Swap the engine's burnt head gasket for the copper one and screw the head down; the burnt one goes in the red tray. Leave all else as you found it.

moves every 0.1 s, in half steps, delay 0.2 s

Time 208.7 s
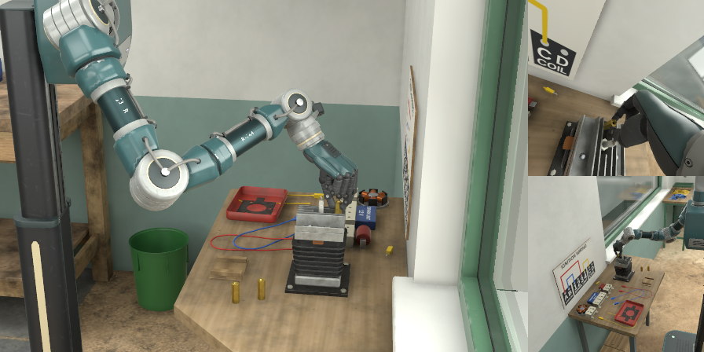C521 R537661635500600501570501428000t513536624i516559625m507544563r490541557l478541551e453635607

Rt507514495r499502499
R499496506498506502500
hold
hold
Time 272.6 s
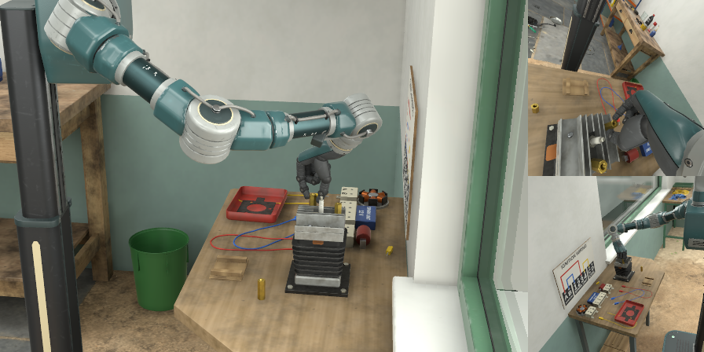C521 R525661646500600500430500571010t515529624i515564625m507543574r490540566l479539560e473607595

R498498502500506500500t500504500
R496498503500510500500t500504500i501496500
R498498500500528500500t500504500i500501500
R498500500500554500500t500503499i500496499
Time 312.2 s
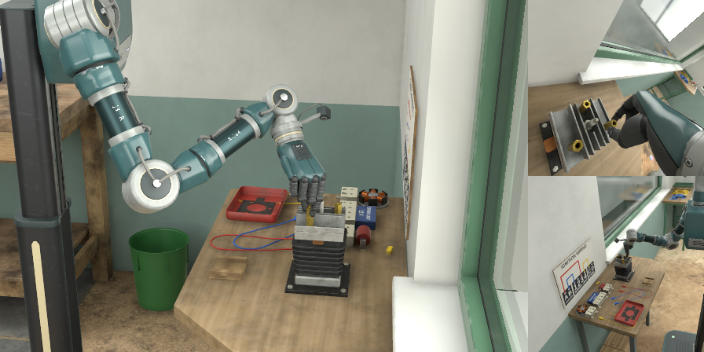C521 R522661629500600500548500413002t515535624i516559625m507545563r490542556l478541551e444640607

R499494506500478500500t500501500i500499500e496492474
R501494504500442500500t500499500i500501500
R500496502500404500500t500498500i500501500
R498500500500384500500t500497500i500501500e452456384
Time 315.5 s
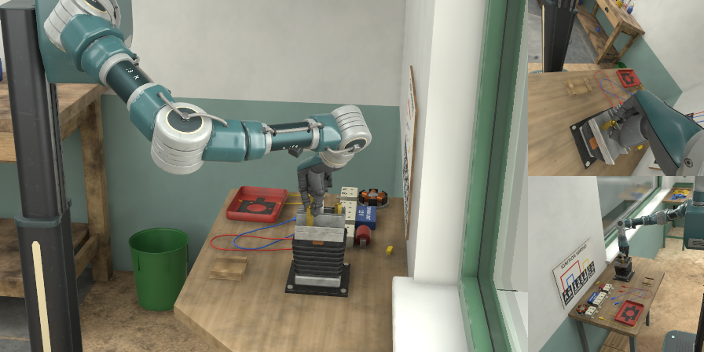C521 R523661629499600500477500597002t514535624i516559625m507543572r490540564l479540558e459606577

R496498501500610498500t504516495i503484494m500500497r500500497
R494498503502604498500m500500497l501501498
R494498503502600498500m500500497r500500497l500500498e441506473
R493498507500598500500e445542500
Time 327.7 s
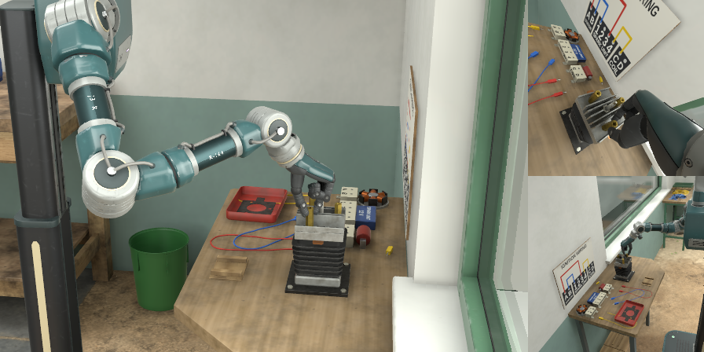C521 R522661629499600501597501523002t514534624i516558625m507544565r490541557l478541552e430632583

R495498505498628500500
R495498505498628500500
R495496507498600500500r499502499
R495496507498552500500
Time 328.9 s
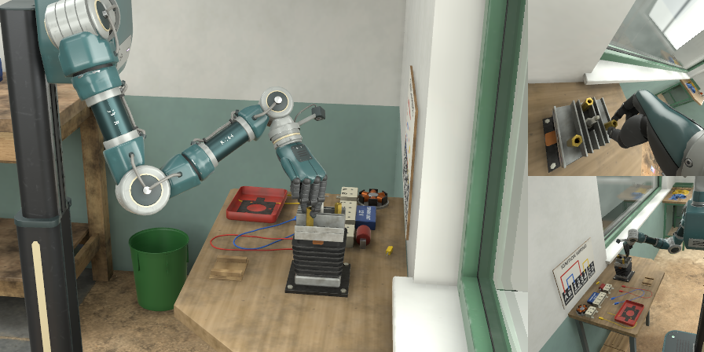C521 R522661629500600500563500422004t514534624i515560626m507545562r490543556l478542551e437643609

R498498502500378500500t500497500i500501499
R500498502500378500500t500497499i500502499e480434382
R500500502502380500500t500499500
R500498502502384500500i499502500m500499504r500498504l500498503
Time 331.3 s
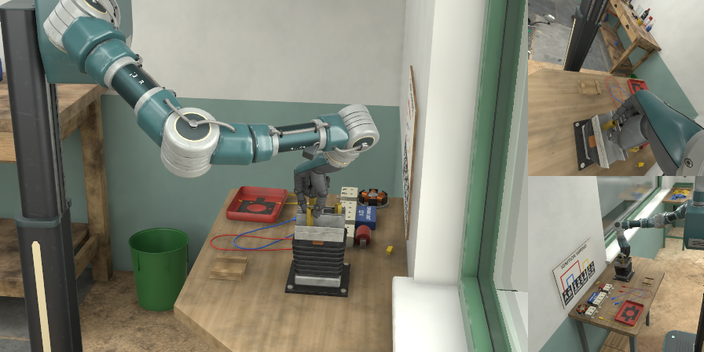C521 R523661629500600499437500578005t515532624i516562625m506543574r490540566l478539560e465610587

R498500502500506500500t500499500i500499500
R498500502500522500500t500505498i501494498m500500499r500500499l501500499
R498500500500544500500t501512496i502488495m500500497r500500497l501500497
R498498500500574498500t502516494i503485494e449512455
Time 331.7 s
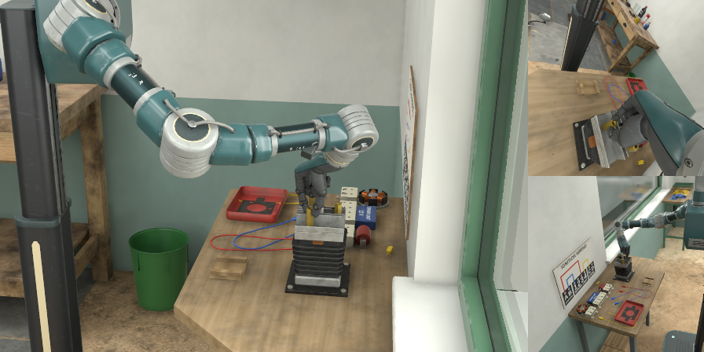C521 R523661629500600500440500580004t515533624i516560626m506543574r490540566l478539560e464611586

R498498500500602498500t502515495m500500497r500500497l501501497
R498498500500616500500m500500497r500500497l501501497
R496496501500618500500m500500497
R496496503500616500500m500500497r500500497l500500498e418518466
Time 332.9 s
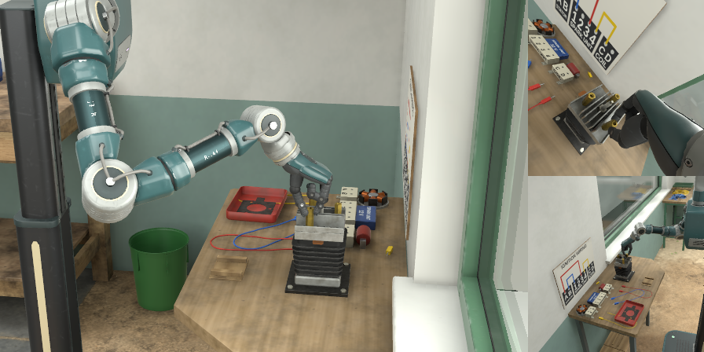C521 R522662628499600501599501489001t514535623i517559625m506544563r490541557l478541552e430637590

R497496507498626500500
R497496507498616500500t505515495r499502499e561510604
R499496506498576500500
hold
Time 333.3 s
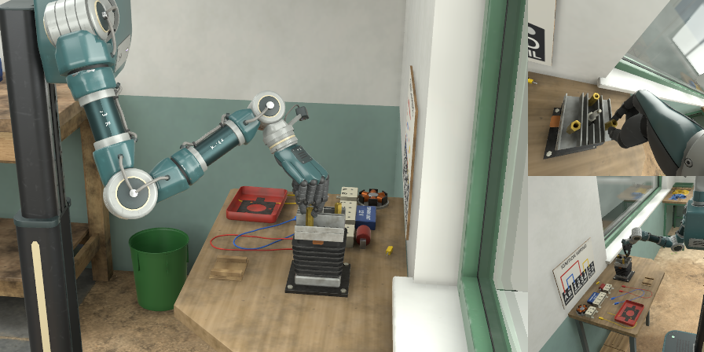C521 R522661629500600501556501417002t514535623i516559625m506545563r490542556l478542551e438644614

R499496504
hold
Rt504511496i502489496
R501496506500492500500t501504499i501496499
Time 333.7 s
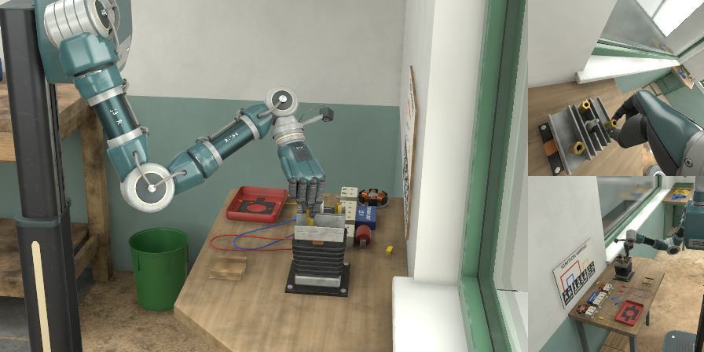C521 R522661629500600501544500410002t515535624i516559625m506545563r490543556l478542551e441644617

R501496506500478500500t499500500i500501500
R501496504500440500500t500499500i500501500e474494439
R500498502498404500500t500498500i500501500
R498498500498384500500t500498500i500501500
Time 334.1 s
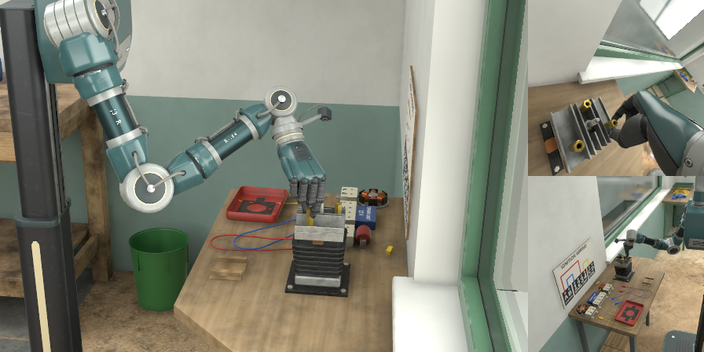C521 R522661629500600501554501416004t515534624i516561625m506545563r490543556l478542551e439643612

R496498501500380500500t500499500
R498498502500378500500e471444379
R501498504502378500500
R500500502502382500500t500499500m500500502r500499502l500499501
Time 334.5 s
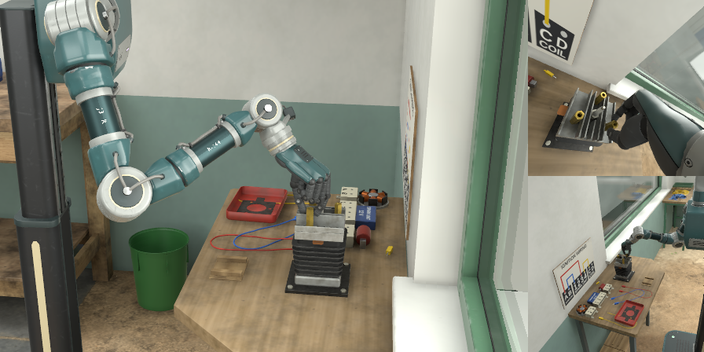C521 R522661629499600500598501480007t515532624i516562625m506545563r490543556l478542551e431636589

R500498502502384500500t500498500i500501500m500497504r501496503
R498498502502386500500r501497503l500500501
R500498502502388500500m500499503r500499502l501500501
R500500502502388500500m500500502r500500502l501500501
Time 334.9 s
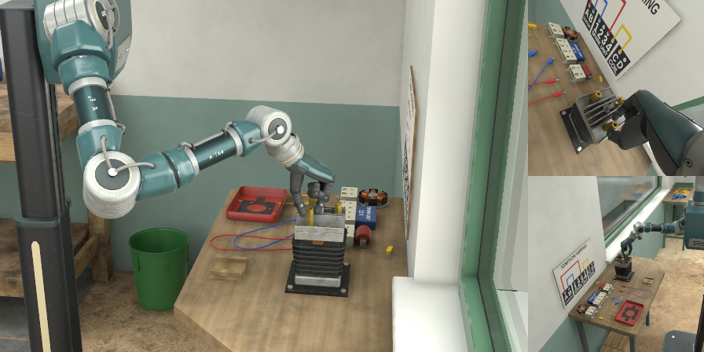C521 R522661629499600499581502558008t515530624i516563625m507543565r490541558l478541552e435622574

R498498502502384500500i499500500m500502505r500500505l501498505
R498498502502380500500m500501505l500499504
R497498505502378500500r500500504
R497498505500394500500m500500502l500500502e584470548
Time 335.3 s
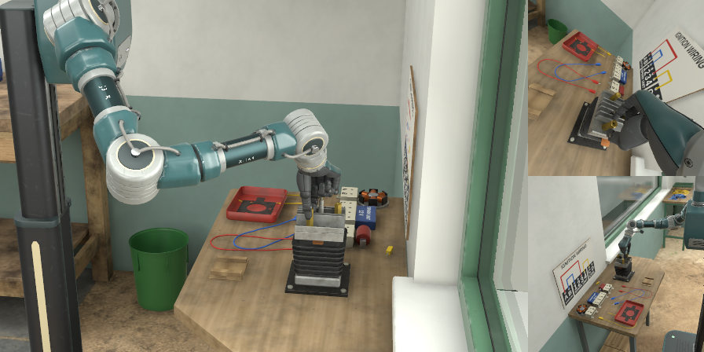C521 R523662629500600499514501599008t515530624i515564625m507543570r490540562l479540555e449617577

R497498505500420500500m500500502r500500502
R496498501498452502500l500500502
R496498501498478502500
Rl501500501
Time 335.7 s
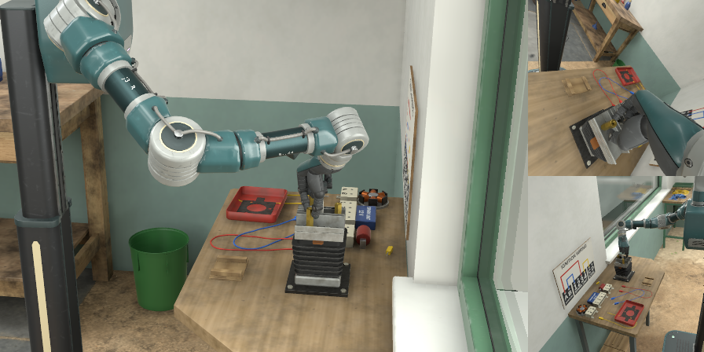C521 R523662629500600500450500586009t515530624i515564625m507543573r490540565l478539558e462612585

hold
hold
hold
R498500502500502500500t500502501i501496500
R498500500500504498500t500504501i501495500
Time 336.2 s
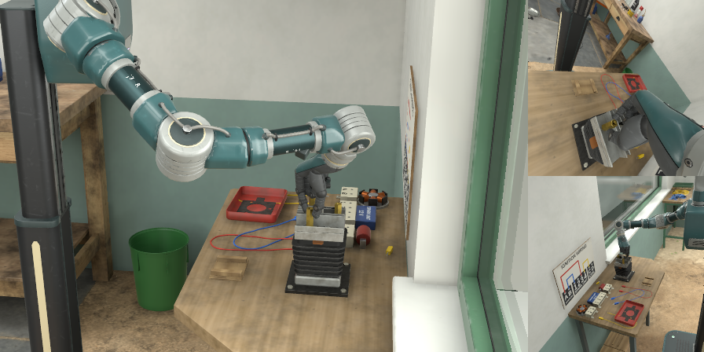C521 R523661629500600500445500584008t515530624i515564625m507543574r490540566l479539559e463612586

R498500500500506498500t500504500i501495500
R498498500500510500500t500502499i500498499
R498498502500530500500t501506498i501492498m500501499r500500499
R498498502500554500500t501512496i502486495m500500497r500500497l500500497
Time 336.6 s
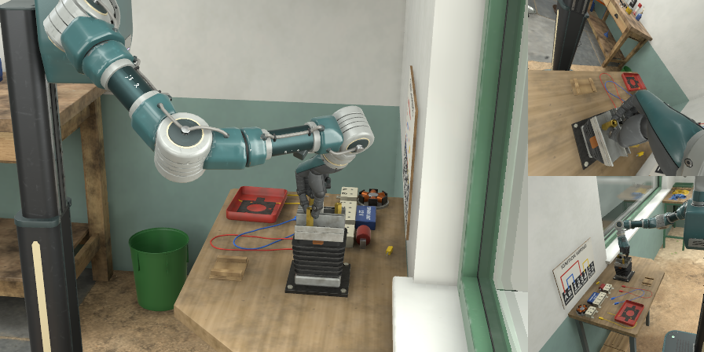C521 R523661629500600500449500586004t515533624i516561626m507543574r490540566l479539559e462612585

R496498501500586500500t502516495i503483494
R498498500500610500500m500500497r500500497
R498498500500620498500t502516494m500500497r500500497l501500498e410510443
R496498503500620498500m500500497l501501498e414524467
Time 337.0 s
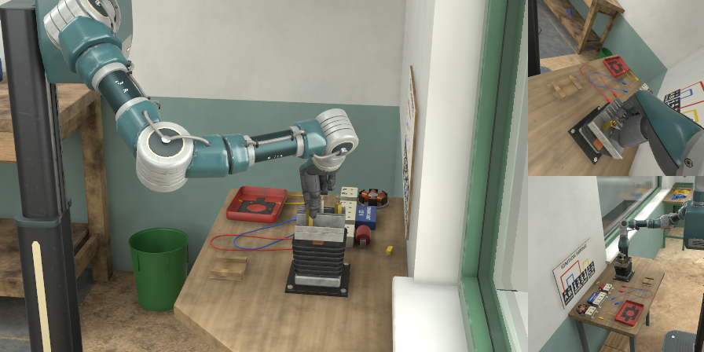C521 R523662629499600499513501599001t514535624i517559625m507543570r490540562l479540556e450616577

R496498503500616498500m500500497r500500497l500501498e420542494
R497498505502614498500m500500497r500500497l500500498
R497496505500612498500e453548525
R499496504500612500500t505515495m500500497r499501498l500501498
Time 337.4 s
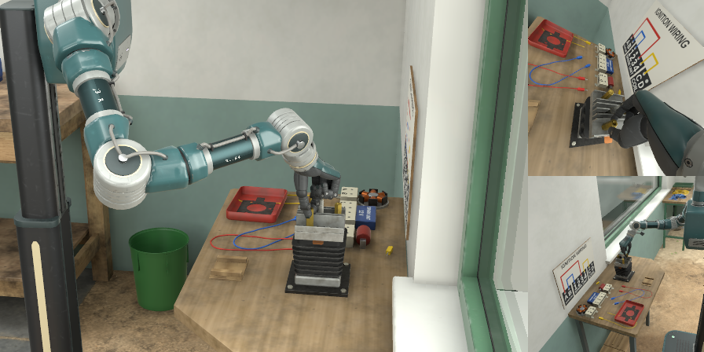C521 R522662628499600500575501566001t513535623i517559625m507544567r491540559l479540554e434622574

R499496504500616500500
R497496505500622498500
R497496505498626498500t505516495m500501499r500501499l500501499
R497496507498628500500
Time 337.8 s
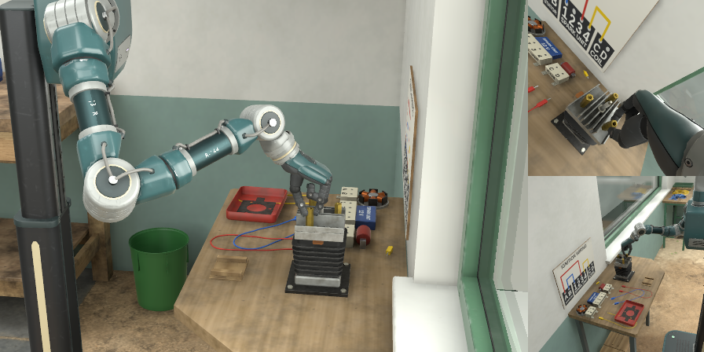C521 R522662628499600501600501491001t514535624i517558625m507544564r490541557l479541552e430635587

R497498507498624500500
R497498507498614500500t505517494r500502499
R497496507498586500500
R499496506498546502500
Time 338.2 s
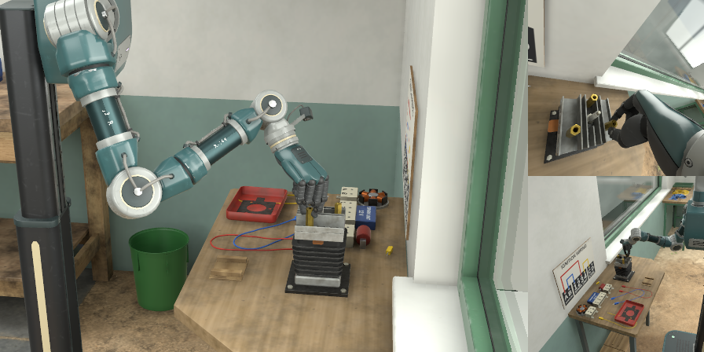C521 R522661629500600501559500419002t514535624i517558625m507544563r490542556l478542551e438643612

Rt506516495
hold
hold
R499496506500492500500t503509497i500491497
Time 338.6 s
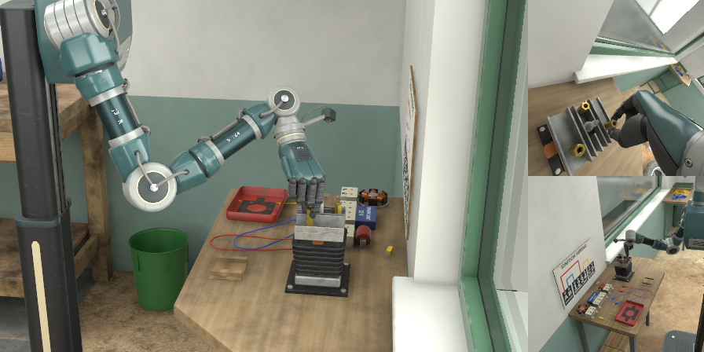C521 R522661629500600500541500409002t514535624i517558625m507544563r490543556l478542551e442644618

R499496506500478500500t500501500i500499500
R501498504500438500500t499499500i500501500e472494439
R501498504500400500500t500498500i501501500
R498498502500380500500t500498499i500501499
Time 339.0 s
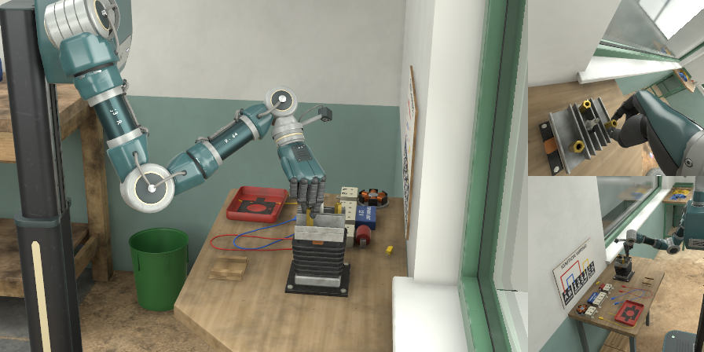C521 R522661629500600500565500424004t514533624i517561626m507544563r490543556l478542551e439643612

R498498502500376500500t500498500i500502500e458456373
R498498502500374500500t500498500i500502500
R498500502500376500500
R501500504500380500500i499501500m500499504r500499504l500498502
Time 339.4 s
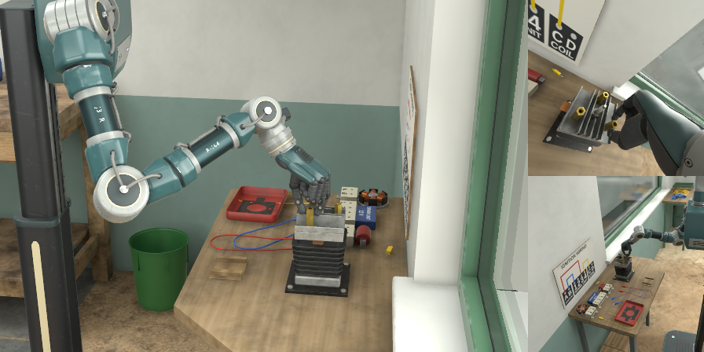C521 R522661629499600500600501490008t514531624i517562626m507544563r490543556l478542551e431635588

R501498504502384500500i499501500m500500506l500499503
R500498502502386500500t501499500i499501500m500500506r500498507l501498505
R498498502502390500500m500498504l500499504e553430462
R498498502502390500500m499499504r500499504l500500503
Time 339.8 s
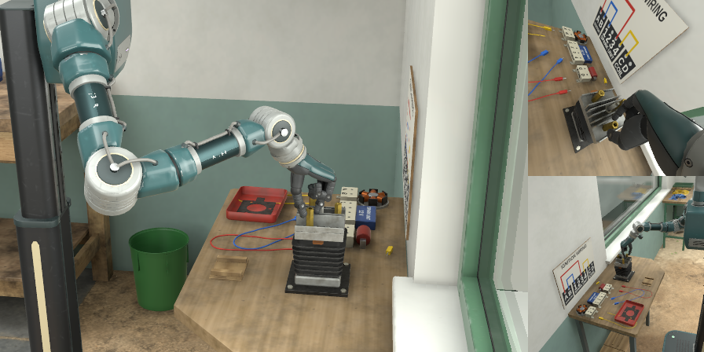C521 R522662629499600499568501573010t515530624i516564626m507544569r490541562l479540555e435621573

R500498498502386500500l500500502
R499500504502380500500m500500502r500500502
R499498504502378500500m500501502l500500501
R499498504500388502500l500500501
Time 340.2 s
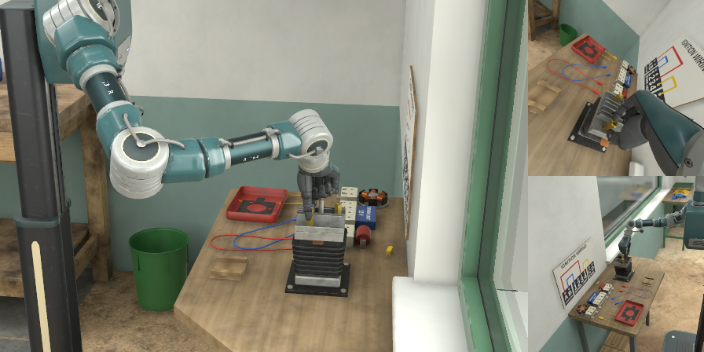C521 R522662629500600499505501600009t515529624i516564626m506543572r490540565l478540558e449614575

R496496503500410502500
R496498503500440500500
R496498501498470500500
Rl501499501
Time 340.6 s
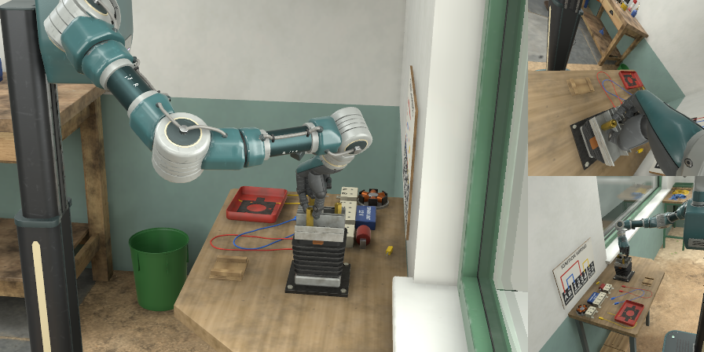C521 R523662629501600501444500583010t515529624i516564626m506544574r490541566l478540559e463611585

hold
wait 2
R498498502500502500500t500501500i500497500
R498498502500504500500t500504500i500494500
R498498502500506500500i500494500
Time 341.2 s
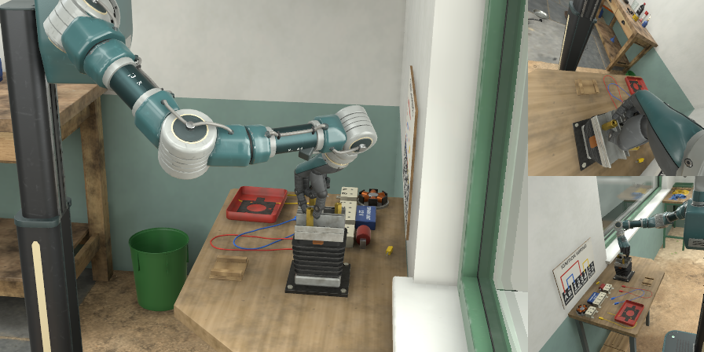C521 R522662629500600500441500580010t515529624i516564626m506544574r490541566l479539560e464611586

R496500503500510500500t500504500
R498500500500530500500t500504500i500499499e481502481
R498500500500554500500t500503499i501494498
R498498500500586500500t501509497i502487496m500500498r500500498l500501498
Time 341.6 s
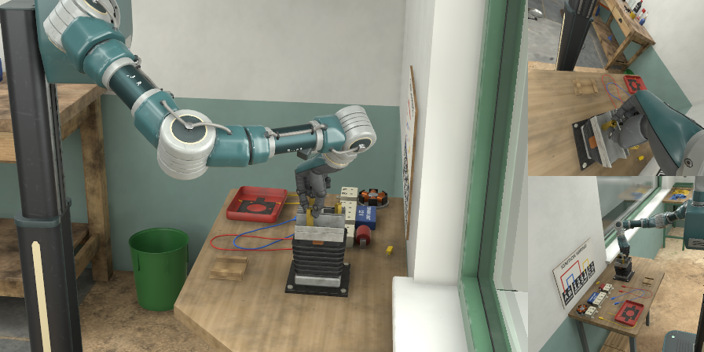C521 R522662629500600500446500584004t515533624i516560626m506544574r490541566l479539560e462611584

R498498500500610498500t502514495i503481493m500500497r500500497l501500497
R498498500500618498500t502515494m500500497l501500497
R498498500500616500500t502515495m500500497r500500497l501500497
R498496502502612500500m500500497r500500497e421538488
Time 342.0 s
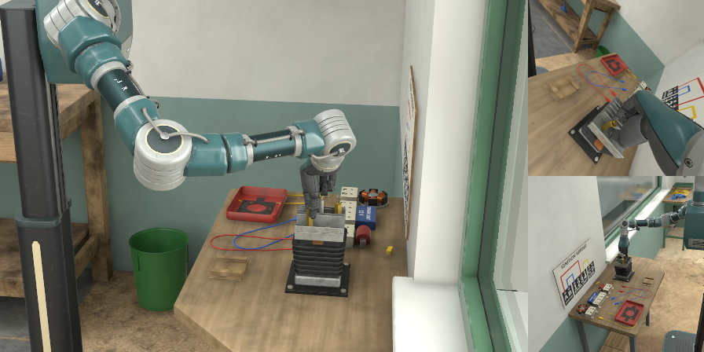C521 R523662629500600499507501600002t515534624i516558625m506544572r490540564l479539557e447614574

R496496503500610498500m500500497r500500497l500500498e423572526
R496496503500612498500t503515495m500500497r500500497l500500498e436578544
R496496503500614498500
R496496503500618498500t504515495m500500497r500501497l500501498
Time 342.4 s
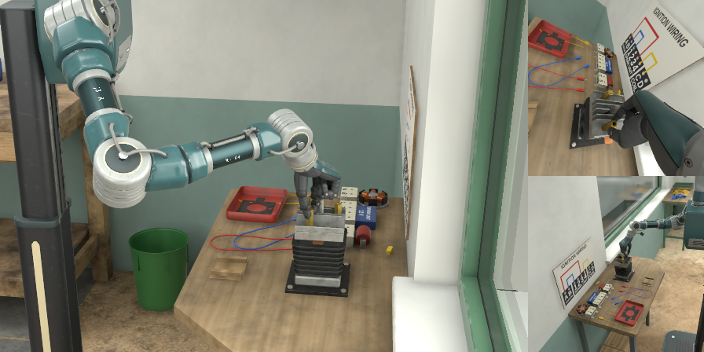C521 R523662629499600500575501566002t514534624i516558625m506544568r491540560l479539554e432625576

R497496505498622500500
R497496505498622500500m500500497
R497496505498612500500r499501499l500501499
R495496505498588500500
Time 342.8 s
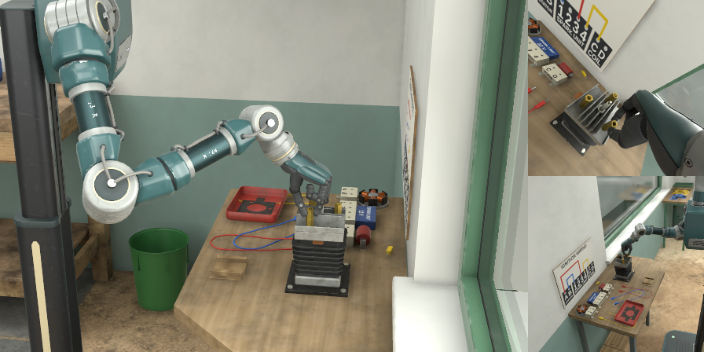C521 R522662629499600501599501488002t514534624i516558625m506544565r491541557l479540552e430638592

R497496507498548500500
Rt504515495m500501499r500501499l500501499
hold
hold
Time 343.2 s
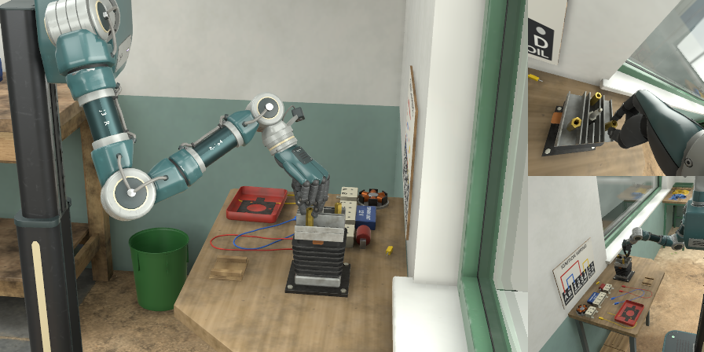C521 R522662629500600500581500442002t514534624i516558625m506544564r490542556l478541551e434642604

R497496507500492500500t502509497i501490497
R497496505500478500500t500502500i500498500
R499498504500438500500t500499500i500501500
R501498504498398500500t500498500i500501499
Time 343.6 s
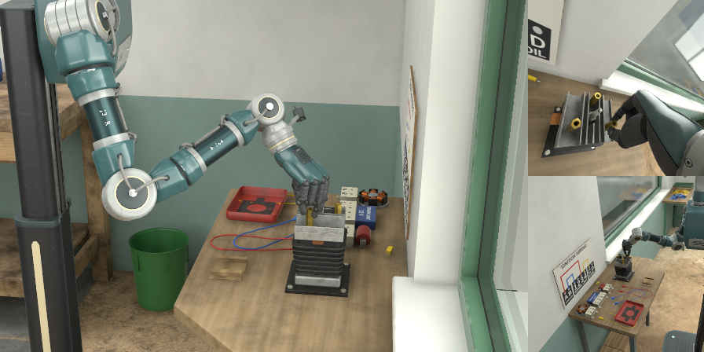C521 R522662629500600500583500444003t514534624i516559626m507545563r490542556l478542551e433642602

R498500502498378500500t500498500i500501499
R498500502500374500500t500498500i500501500
R500498502502380500500t500497500i500502500
R500498502502386500500t500498500
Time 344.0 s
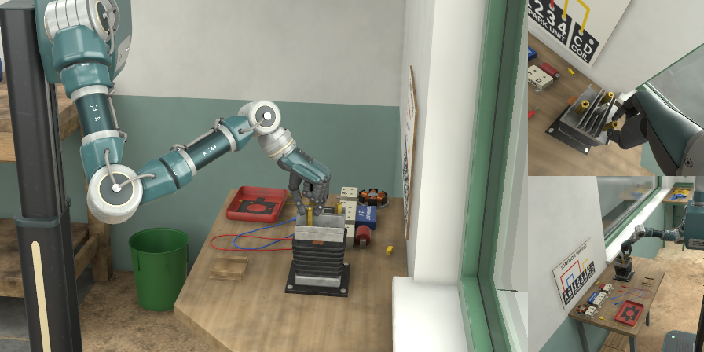C521 R522662629499600499599501511007t514531624i515561625m507545563r490542556l478542551e430631582

R500498502500388500500i499502500m500498504r500500503l500498503
R500498502500390500500m500499504r500499504
R500498502502390500500i500501500m500499507r500498507l501498506
R499498504502388502500m500500504r500500504l501500504
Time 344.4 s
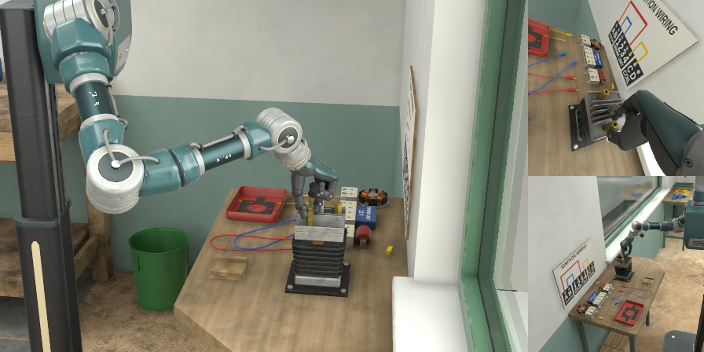C521 R523662629500600499554501584010t514529624i515564626m507544566r490542558l478540553e438620574

R499498504502406500500r500500504l500500502
R499498504502448500500m500500502r500500502l500500502
Rt501500500r500500502
R496498501498498500500m500500502r500500502
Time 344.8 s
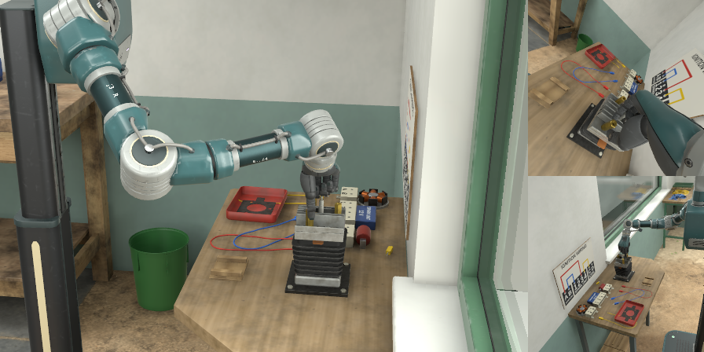C521 R523662629500600500497500600010t514529624i515564626m507543570r490541563l478540557e451617579

R496498501m500500502l500500501
Rm500500502r500499501
R498500502t500504500i500495500m499500503l501499501
R498500500500502500500
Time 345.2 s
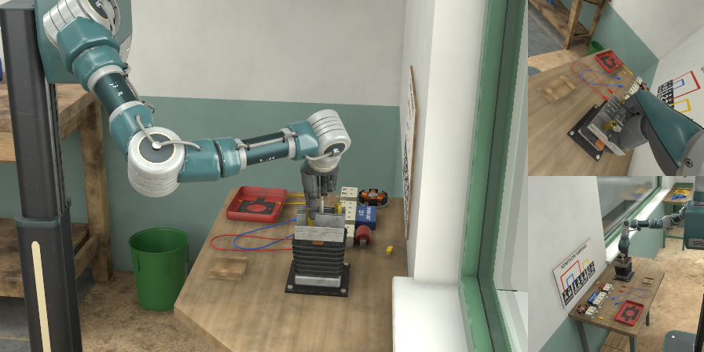C521 R523662629500600500494500600010t515529624i515564626m507543572r490541565l478540559e451617579

R496500501500504500500t500504500i501494500
R496498501500506500500t500504500
R496498501500518500500t500501500i501496499
R498498500500540500500t501510497i502488496m500500498r500500498l500501499
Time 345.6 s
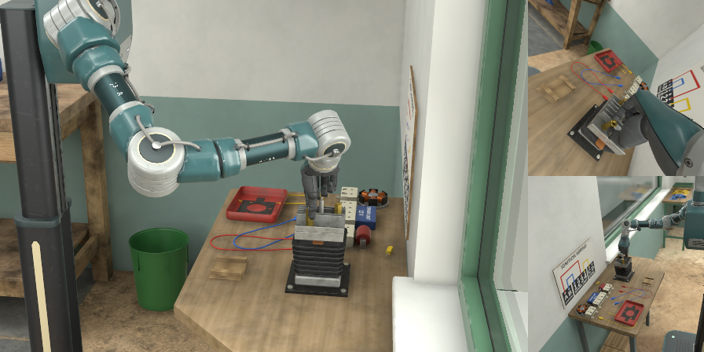C521 R522662629500600500497500600004t515533624i516560626m506543575r490540566l479539559e450617579

R498498500500564500500t502518493i503480491m501500497r500500497l500500497
R496498501500584500500t503521492i504477490m501500497r500500497l501500497
R496498503500598498500t503521492i504477490m500500497r500500497l501500497
R496498503500604498500m500500497r500500497
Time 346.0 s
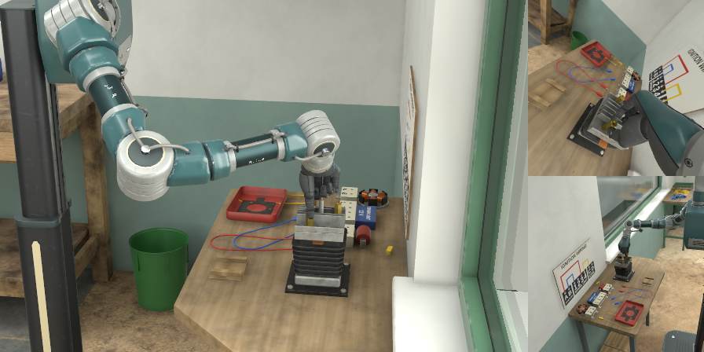C521 R522662629499600500529500596001t515535624i516558625m506543572r490540564l479539557e442618574

R498498502500606498500m500500497r500500497l500500498e452530505
R498498500500606500500t507521492m500500497r500500497l500500498
R498496500500602500500
R498496498500590500500t511520493i504478491m500500497r500501497l500501498
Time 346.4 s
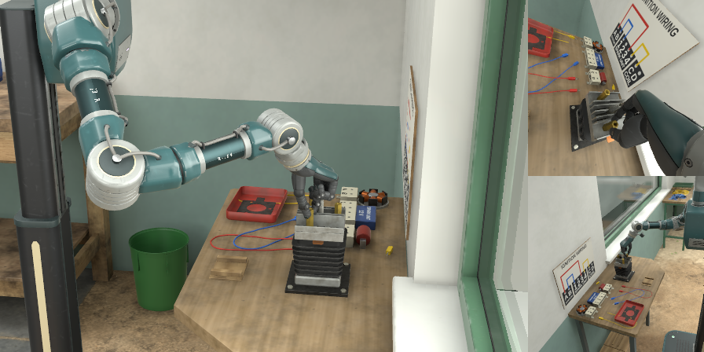C521 R522662629500600500585500553000t509535623i516558625m507544569r490540560l479539554e432624575

R493496505500580500500t510518493i504480492m500500497
R491498509498574500500t510516494i503482493m500500497
R492498511498574500500t506513495i502483493m500501497r499501499l500501499
R492498513500574500500t506509497i502485494
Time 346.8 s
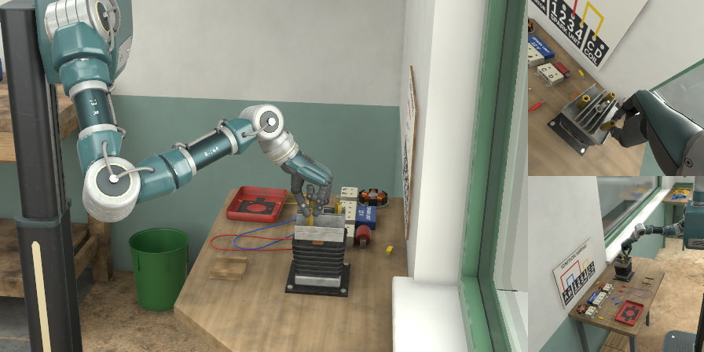C521 R523662627500600501600500493000t511539622i518556625m507544565r491541557l479540552e431634586

R495498517500560500500t504503499i502491496r499501499l500501499
R497498517500532502500t504500501i500493497r500501499l500501499
Rt505498501i500494497r500502499
Ri501494498
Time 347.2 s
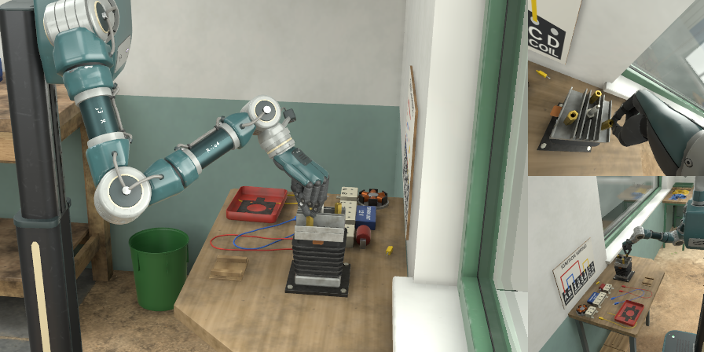C521 R522662627501600500586499449000t510544620i517554625m507545563r490542556l478541551e434640597

Rt506498501
R498498502500500500500
Rt506500501i501492498
hold
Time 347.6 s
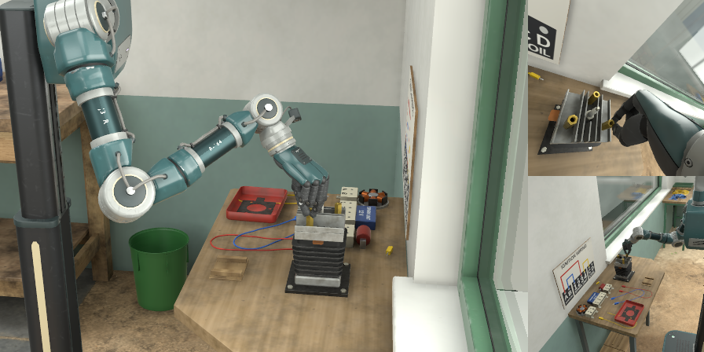C521 R522661627500600500585500447000t510543621i517555625m507545563r490543556l478542551e434640597

hold
Rt505503500i501493498
R498498502500500500500
Ri501493497
Rt505504499i501492497
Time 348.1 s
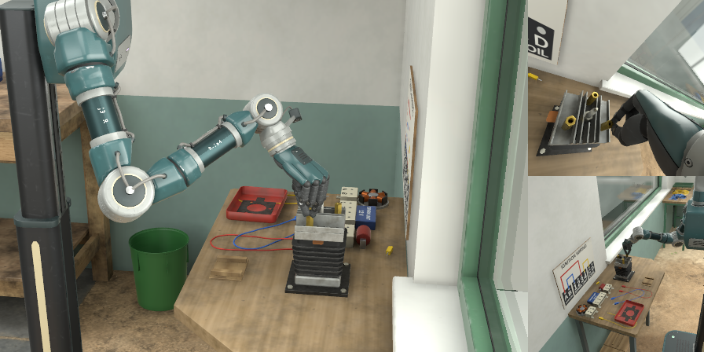C521 R522661626501600500585499447000t511542622i517552625m507545563r490543556l478542551e434640597

hold
R498498502500500500500
hold
Ri501494498
hold
Rt504504499
R497500509500496500500t504499500i501500499m500500501r500499501l500500501
R497502519500492502500t503482502i499518502m500500504r500500503l501498503
